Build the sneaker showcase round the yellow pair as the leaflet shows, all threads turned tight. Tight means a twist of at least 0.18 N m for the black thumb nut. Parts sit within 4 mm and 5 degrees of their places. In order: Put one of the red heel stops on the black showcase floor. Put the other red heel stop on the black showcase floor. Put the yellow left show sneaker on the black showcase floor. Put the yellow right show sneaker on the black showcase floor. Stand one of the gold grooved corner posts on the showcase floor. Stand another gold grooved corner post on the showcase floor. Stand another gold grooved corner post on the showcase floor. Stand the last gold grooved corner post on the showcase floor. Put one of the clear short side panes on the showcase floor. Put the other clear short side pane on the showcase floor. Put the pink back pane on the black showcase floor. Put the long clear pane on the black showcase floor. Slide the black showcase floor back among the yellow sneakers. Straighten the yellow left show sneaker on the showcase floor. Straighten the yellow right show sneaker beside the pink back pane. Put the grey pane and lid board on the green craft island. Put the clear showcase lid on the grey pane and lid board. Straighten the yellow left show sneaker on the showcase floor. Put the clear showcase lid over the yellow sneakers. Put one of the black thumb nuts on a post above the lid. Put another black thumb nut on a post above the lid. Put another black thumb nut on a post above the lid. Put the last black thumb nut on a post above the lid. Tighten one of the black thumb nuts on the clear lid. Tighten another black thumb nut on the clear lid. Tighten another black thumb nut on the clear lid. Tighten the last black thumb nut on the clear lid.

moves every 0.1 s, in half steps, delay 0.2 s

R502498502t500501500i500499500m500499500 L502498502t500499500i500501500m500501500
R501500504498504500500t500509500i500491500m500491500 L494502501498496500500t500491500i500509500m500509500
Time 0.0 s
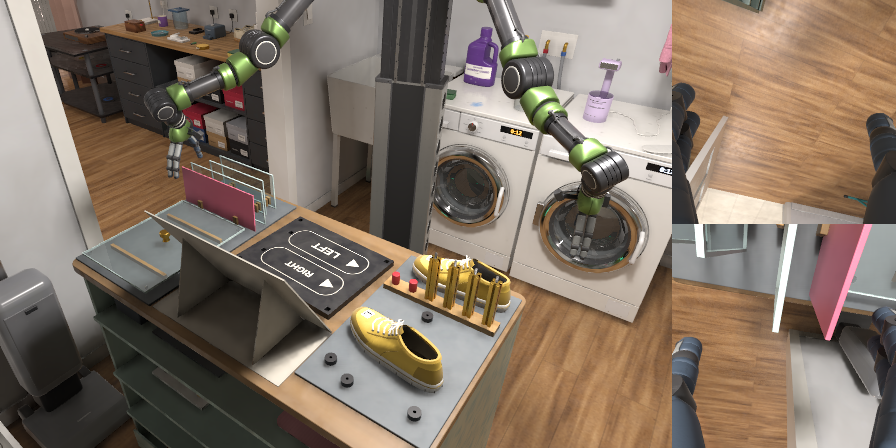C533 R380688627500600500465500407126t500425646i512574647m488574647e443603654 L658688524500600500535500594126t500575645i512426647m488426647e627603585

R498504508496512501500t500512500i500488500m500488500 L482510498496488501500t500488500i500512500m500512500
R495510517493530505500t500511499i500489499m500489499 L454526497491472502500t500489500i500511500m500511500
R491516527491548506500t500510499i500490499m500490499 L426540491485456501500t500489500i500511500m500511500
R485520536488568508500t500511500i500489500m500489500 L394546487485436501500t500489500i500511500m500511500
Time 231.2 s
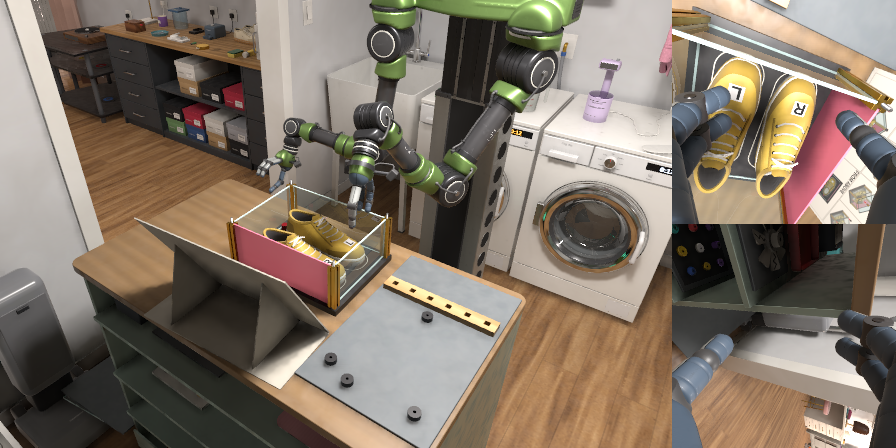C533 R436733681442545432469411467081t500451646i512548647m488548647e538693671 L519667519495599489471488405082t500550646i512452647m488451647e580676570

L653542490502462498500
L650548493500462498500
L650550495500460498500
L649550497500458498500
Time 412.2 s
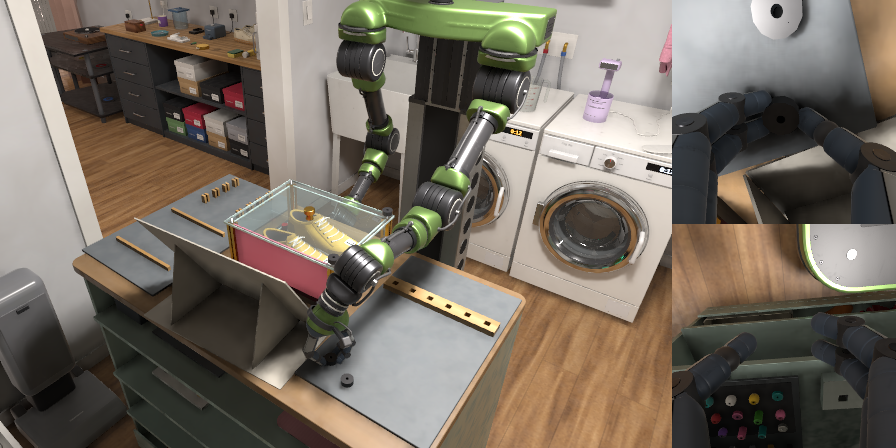C533 R493797636500600500581500442042t500470645i512529647m488529647e544692686 L498713445503600501409503459018t500517644i512482646m488483646e564662521

L549398551502510502500
L539384571500514502500
L496386591500520500500
L452396598500522498500
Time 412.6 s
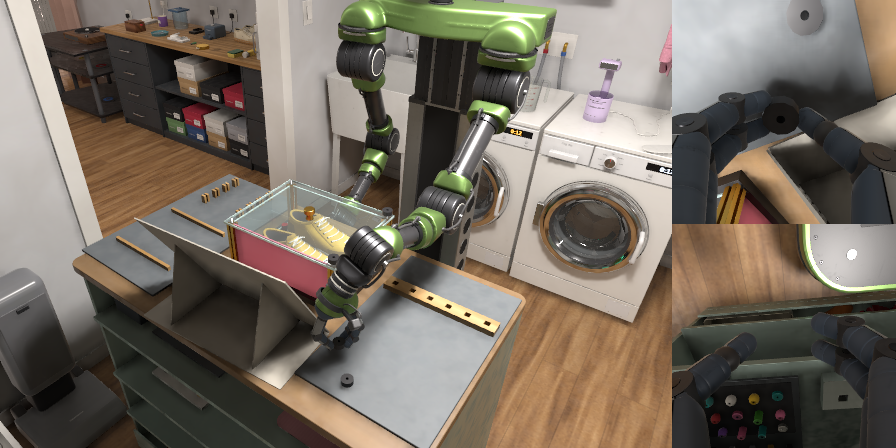C533 R493797636500600500581500442042t500470645i512529647m488529647e544692686 L504701449502600501408502461018t500517644i512482646m488483646e568667523

L413414599503524496500
L396428593503524496500
L388440592503522496500
L388446590503520496500
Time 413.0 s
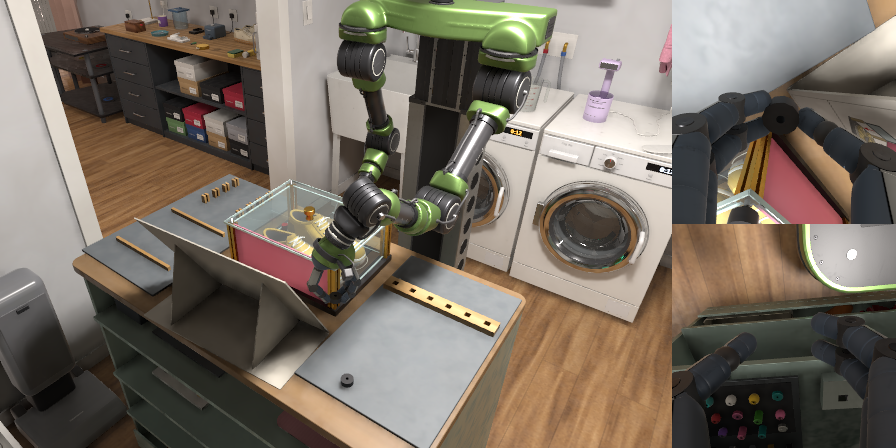C533 R493797636500600500581500442042t500470645i512529647m488529647e544692686 L499682465502600500404502473018t500517644i512482646m488483646e563668527

L389452594502520498500
L393456599502520500500
L397464606500518502500
L400468611500516502500
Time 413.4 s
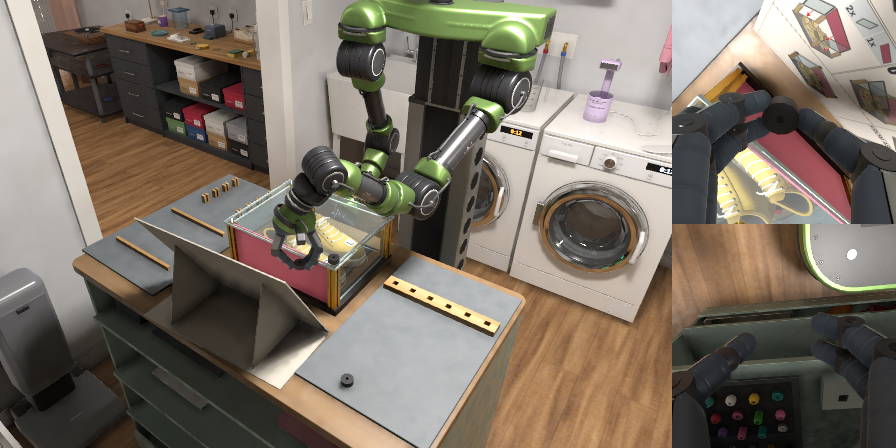C533 R493797636500600500581500442042t500470645i512529647m488529647e544692686 L481674479504600501401505484018t500517644i512482646m488483646e550659531

L404474613498514502500
L406476616497514504500
L407480616497514504500
L407482616499514504500
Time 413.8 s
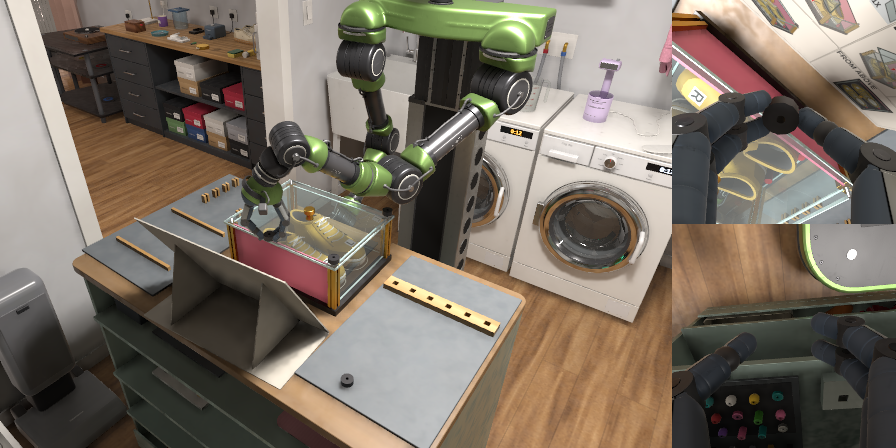C533 R493797636500600500581500442042t500470645i512529647m488529647e544692686 L460667500504600501400504496018t500517644i512482646m488483646e539653540

L410484615500514502500
L417490612500514502500
L430502594500510502500
L447514571500508502500
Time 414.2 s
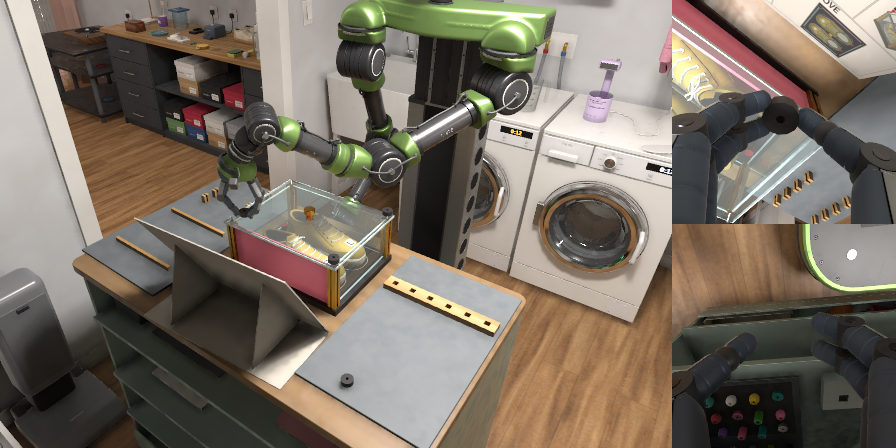C533 R493798636500600500581500442042t500470645i512529647m488529647e544692686 L443664521503600499400503505018t500517644i512482646m488483646e530646550

L472528537
L493536513
L504528499
L506514499
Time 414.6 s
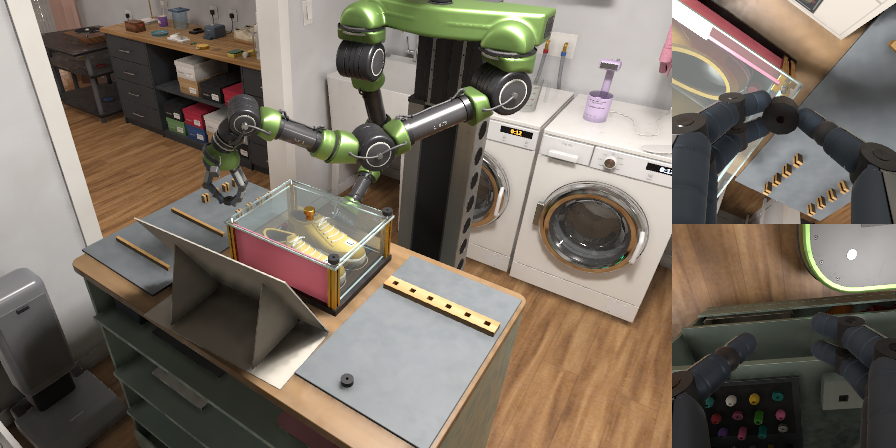C533 R493798636500600500581500442042t500470645i512529647m488529647e544692686 L432666535503600499401503510018t500517644i512482646m488483646e525640557

hold
hold
hold
hold
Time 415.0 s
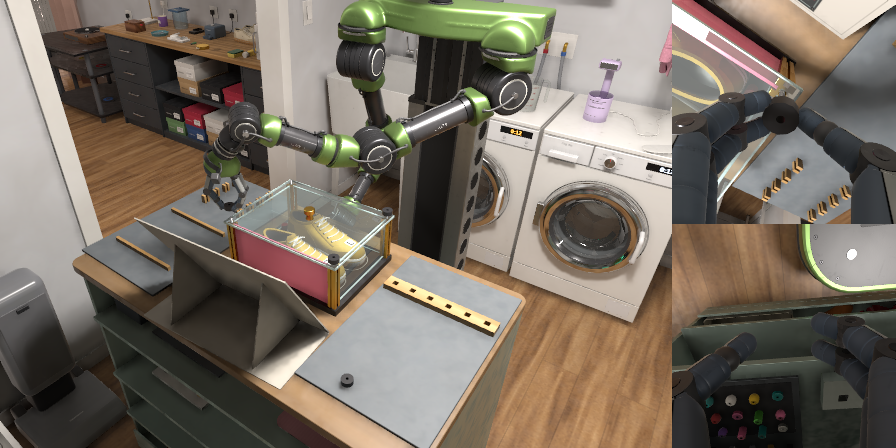C533 R493797636500600500581500442042t500470645i512529647m488529647e544692686 L432670534503600499401503510018t500517644i512482646m488483646e526642557

hold
L504498499
L507498497
hold
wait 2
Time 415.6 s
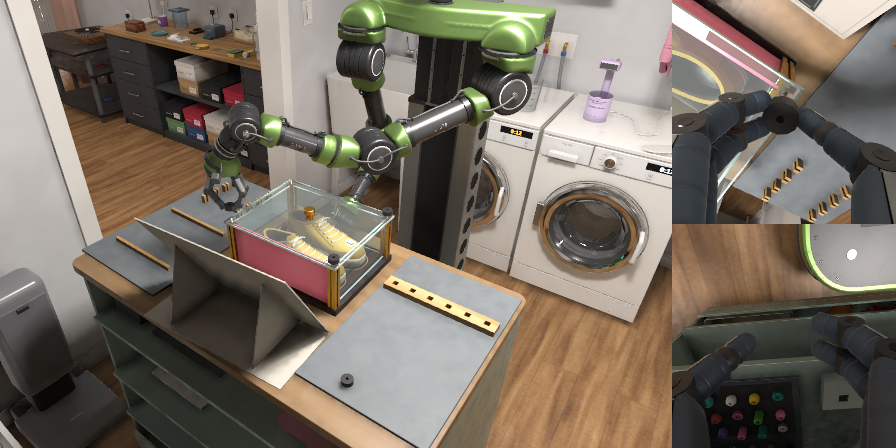C533 R493798636500600500581500442042t500470645i512529647m488529647e544692686 L432670534503600499401503511018t500517644i512482646m488483646e526642557

L502500498
L502502498
L502510498
L502516500
L504520501
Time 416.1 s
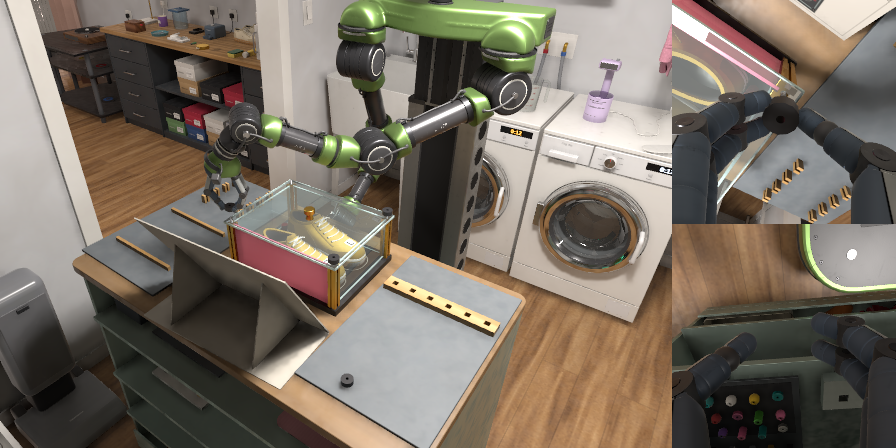C533 R493798636500600500581500442042t500470645i512529647m488529647e544692686 L432670534503600499401503511018t500517644i512482646m488483646e527643557

L504520501
L504516501
L502510500
L502506500
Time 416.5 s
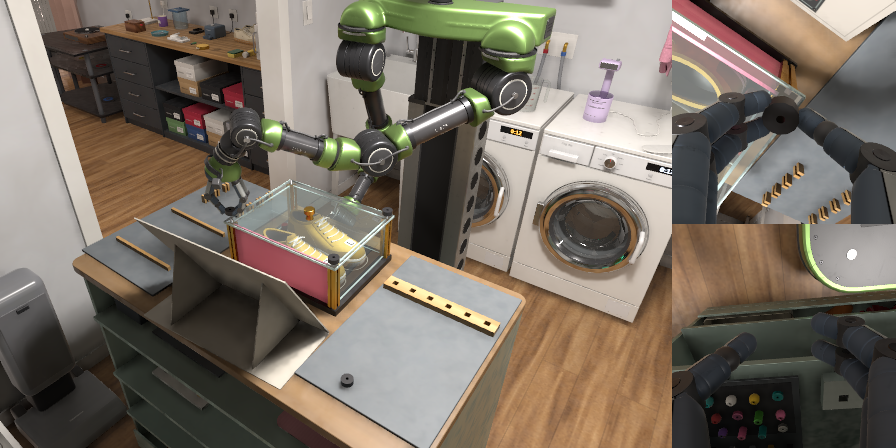C533 R493798636500600500581500442042t500470645i512529647m488529647e544692686 L432674534503600499401503511018t500517644i512482646m488483646e527644557

L502506500
L504504501
hold
hold
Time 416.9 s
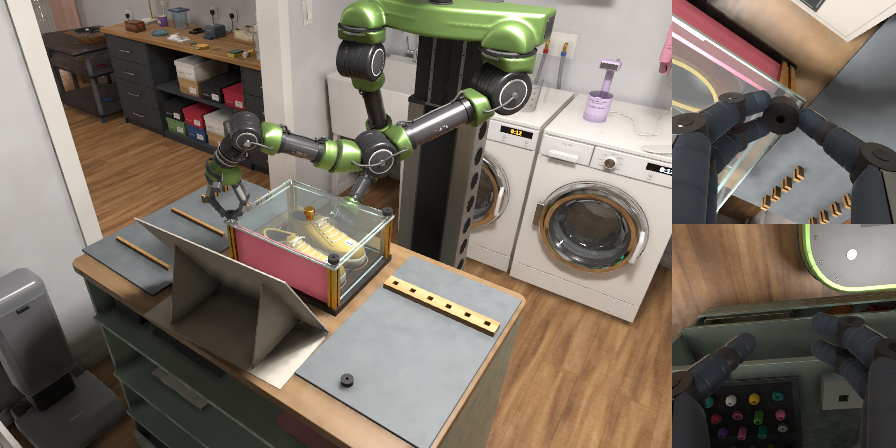C533 R493798636500600500581500442042t500470645i512529647m488529647e544692686 L432675534503600499401503511018t500517644i512482646m488483646e527645557

hold
L504504501t500496499i500504499m500504499
Lt500501500i500501500m500501500
Lt500502500i500498500m500498500
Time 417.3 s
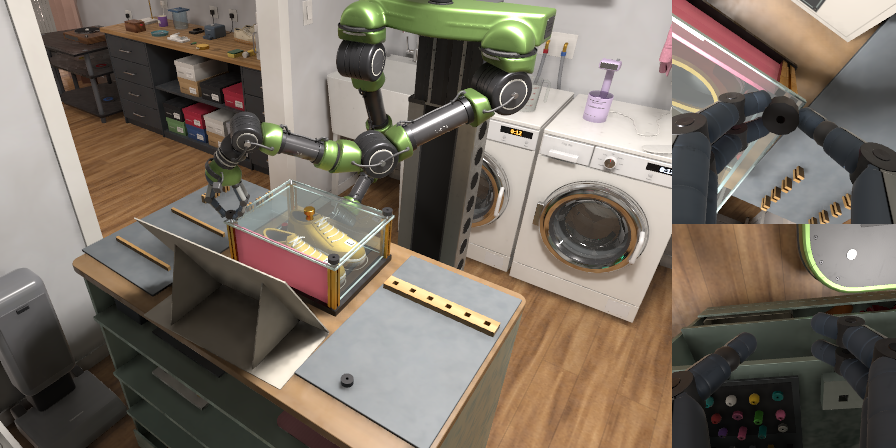C533 R493798636500600500581500442042t500470645i512529647m488529647e544692686 L432676534502600499401503511018t500517644i512482646m488483646e527645557

L502504500t500502500i500497500m500497500
L502502500t500503500i500496500m500496500
L502496500t500508500i500492500m500490500
L501480504t500514500i500487500m500485500
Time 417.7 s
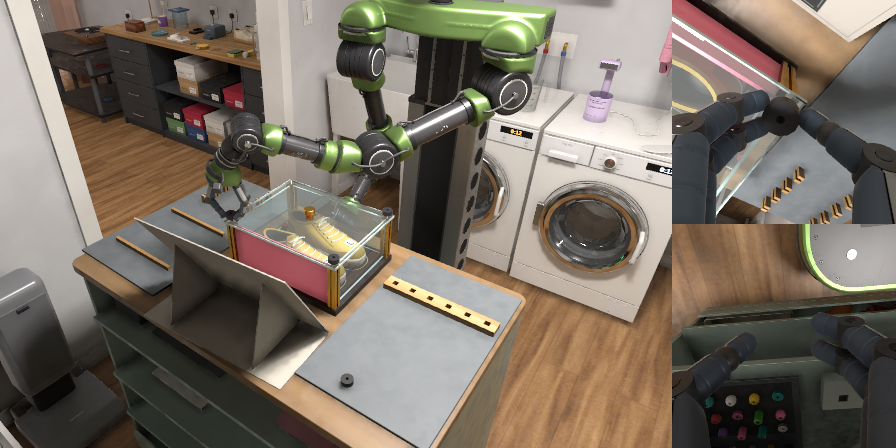C533 R493798636500600500581500442042t500470645i512529647m488529647e544692686 L433676534503600499401503510022t500520645i512480646m488481646e528645557

L502464502t500512501m500488500
L510446490
L527440467502498502500
L553452431501494504500
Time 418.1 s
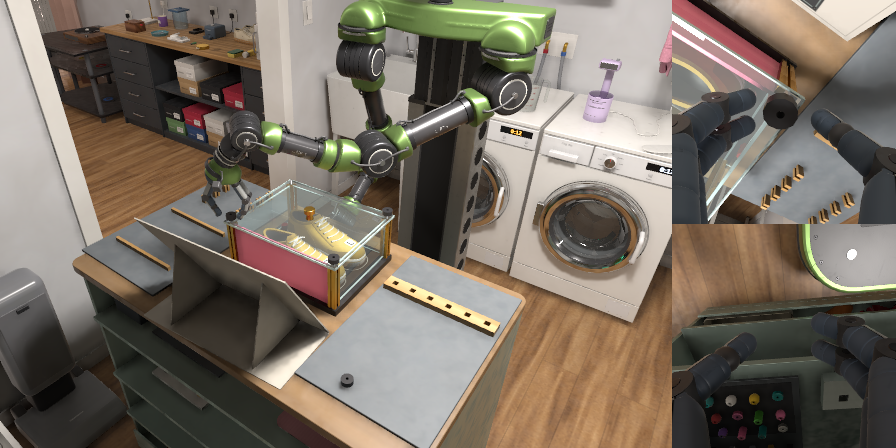C533 R493798636500600500581500442042t500470645i512529647m488529647e544692686 L432675534503600499401503511043t500530645i512471646m488470647e527644557

L577472399501492504500t500501500
L595488380501490504500
L600496375502490502500
L602500376502488502500
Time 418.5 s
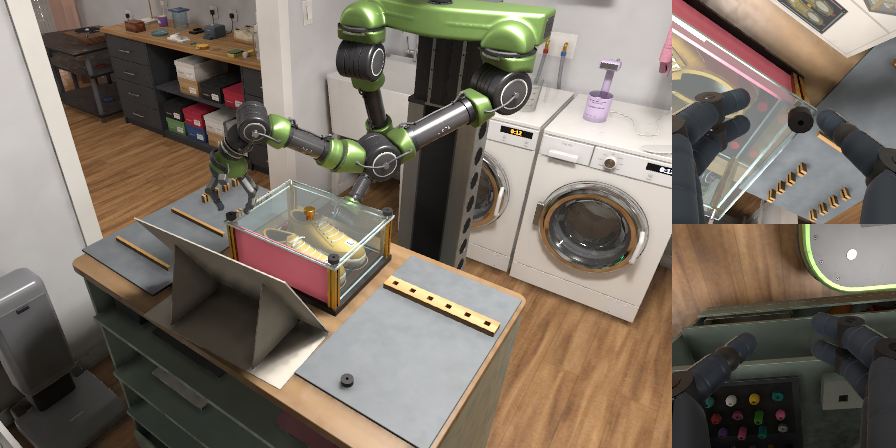C533 R493798636500600500581500442042t500470645i512529647m488529647e544692686 L439666524501600499400501508052t500535646i512466646m488466646e530646552

L604502378502488500500
L607508381502488500500
L611512383502488502500
L614518388502484502500
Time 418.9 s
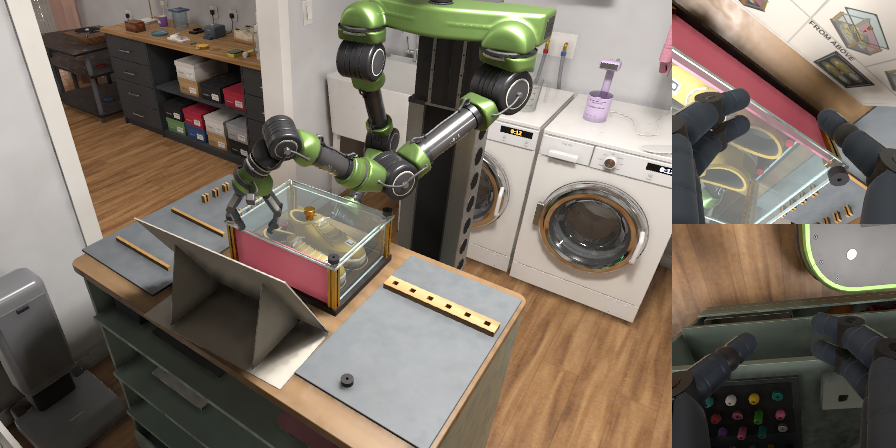C533 R493797636500600500581500442042t500470645i512529647m488529647e544692686 L454666504499600500400499502052t500535646i512466646m488466646e539653540

L618522391499482504500
L620530398497482505500
L622536400497482505500
L618542399496480507500
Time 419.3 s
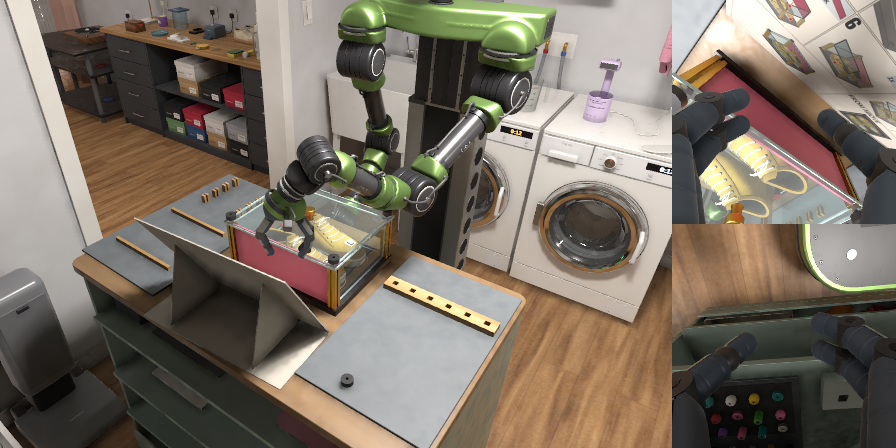C533 R493797636500600500581500442042t500470645i512529647m488529647e544692686 L476669481497600501400497492052t500535646i512466646m488466646e551659530

L612548398497478505500
L595564391497476505500
L576578385497476504500
L550592382497476504500
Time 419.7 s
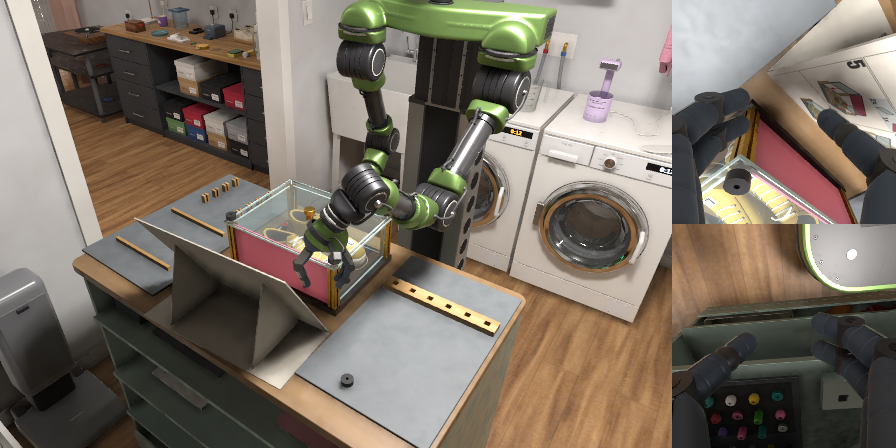C533 R493797636500600500581500442042t500470645i512529647m488529647e544692686 L497676462492600499402492480052t500535646i512466646m488466646e564666525

L527598383497478504500
L510600398497480505500
L502596421497484505500
L499578455
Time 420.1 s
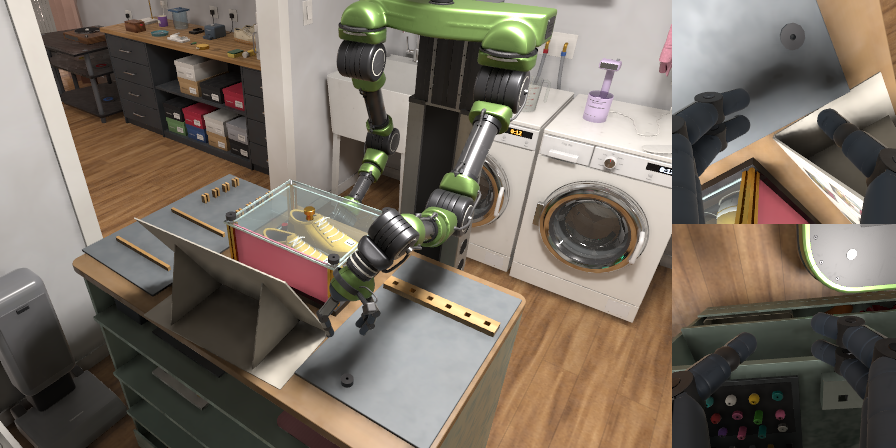C533 R493797636500600500581500442042t500470645i512529647m488529647e544692686 L507692441490599497407490466052t500535646i512466646m488466646e572666519

L497556483
L498532500
hold
hold
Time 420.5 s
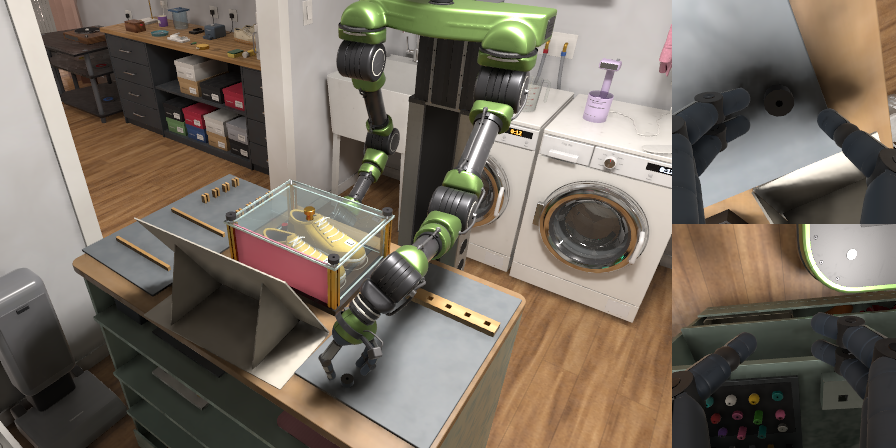C533 R493797636500600500581500442042t500470645i512529647m488529647e544692686 L508707430489599496409488459052t500535646i512466646m488466646e572661515

hold
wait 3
L499496504
L497496504
hold
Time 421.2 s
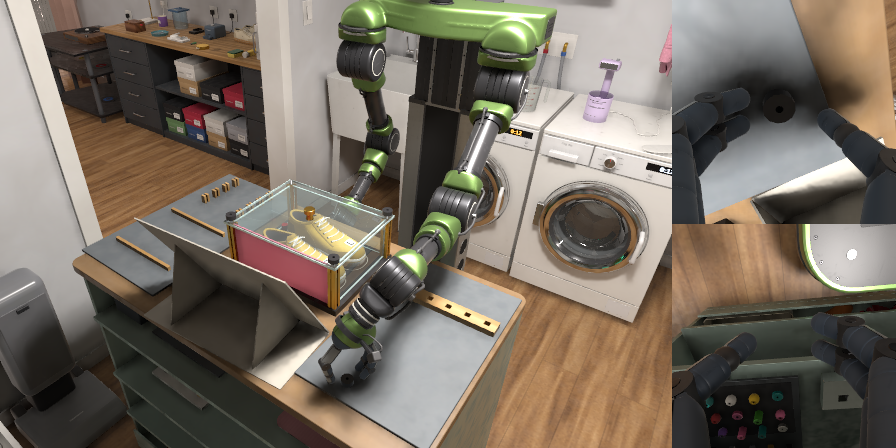C533 R493797636500600500581500442042t500470645i512529647m488529647e544692686 L507709430488599495409487460052t500535646i512466646m488466646e572662516

L500498502
hold
hold
L502508502t500491500i500508500m500508500
L504518503t500488500i500512500m500512500
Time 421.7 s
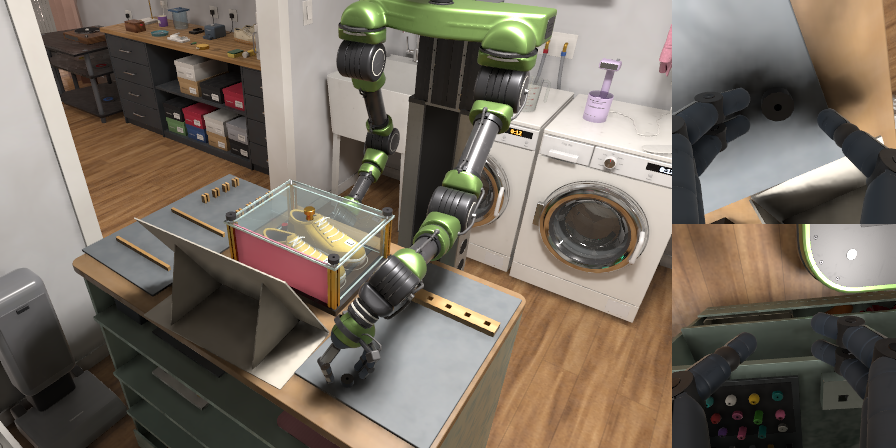C533 R493797636500600500581500442042t500470645i512529647m488529647e544692686 L507709431488599495409487460052t500535646i512466646m488466646e572662516

L504524503500500498500t500488500i500512500m500512500
L502522500t500488500i500512500m500512500
L500514500t500498500i500501500m500501500
Lt500495498i500503499m500504499
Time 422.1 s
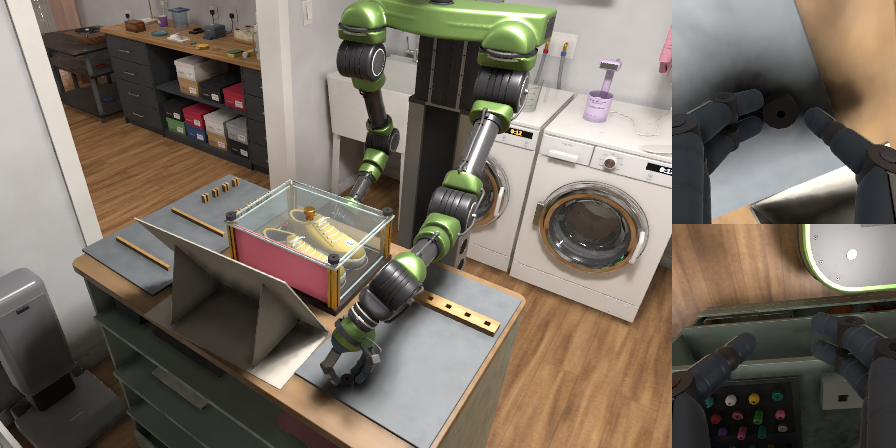C533 R493797636500600500581500442042t500470645i512529647m488529647e544692686 L507712431489599495409488460029t500523646i512477646m488477647e572662516

L502502502t500499500i500505500m500505500
Lt500501500i500504500m500504500
Lt500499500i500499500m500499500
Lt500494498i500500499m500501499
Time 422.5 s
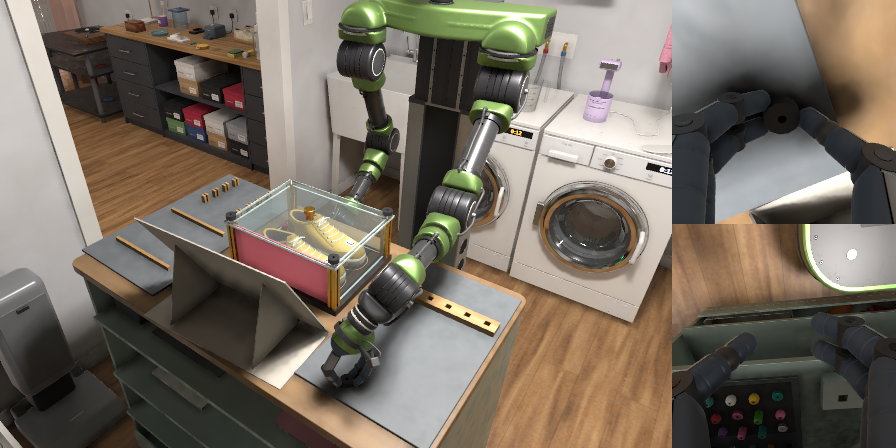C533 R493797636500600500581500442042t500470645i512529647m488529647e544692686 L507713431489599495409488460021t500520645i512482646m488482646e572662515

Lt500489496i500503498m500503498
L502498502t500489496i500505498m500505498
L502486502i500507498m500507498
L501474506
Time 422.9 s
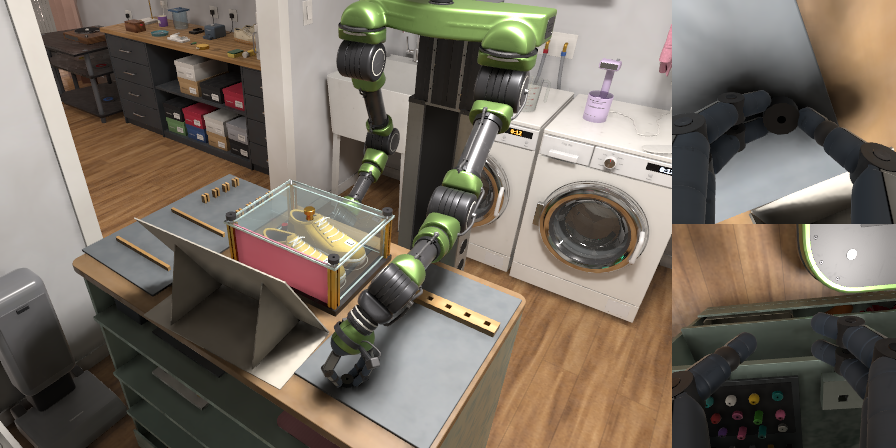C533 R493797636500600500581500442042t500470645i512529647m488529647e544692686 L507713430489599495409488460019t500517644i512482646m488482646e572662516

L504468529498504502500
L508472561498508500500
L512474594500514500500
L513472617500516500500
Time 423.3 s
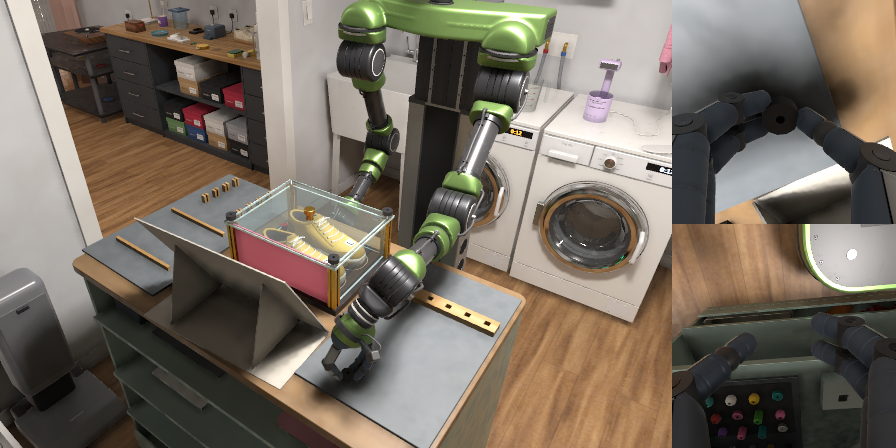C533 R493797636500600500581500442042t500470645i512529647m488529647e544692686 L508709433489599495409488461018t500517644i512482646m488482646e572663517

L515470629500518500500
L517470632502520500500
L515474621502518500500
L514478603502516498500
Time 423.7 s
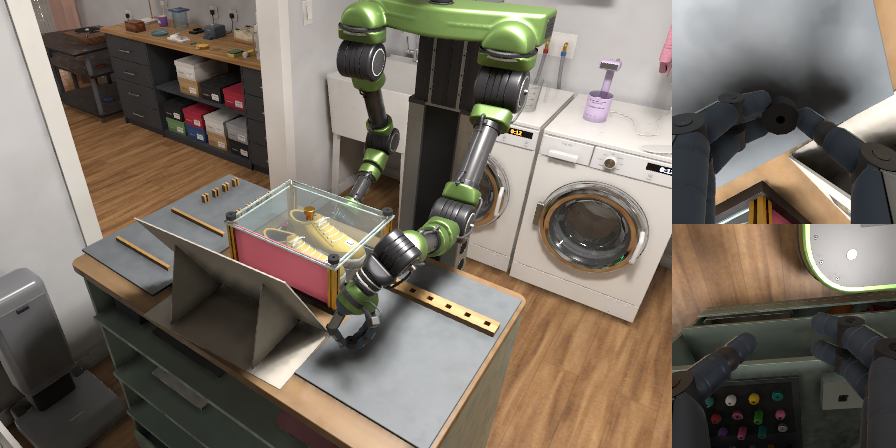C533 R493797636500600500581500442042t500470645i512529647m488529647e544692686 L510705453488599495406487470018t500517644i512482646m488482646e576678529

L509484575502512498500
L506488550
L503492527502504500500
hold
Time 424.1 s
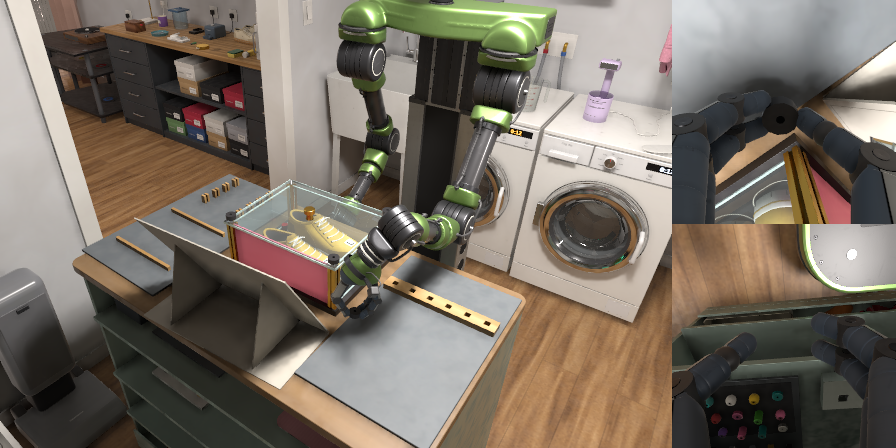C533 R493797636500600500581500442042t500470645i512529647m488529647e544692686 L512701469488599496403488478018t500517644i512482646m488482646e580686539

hold
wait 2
R500494500 L502494500
R500486500e500488500 L502486500e500488500
R502476500e498478500 L502476500e500476500
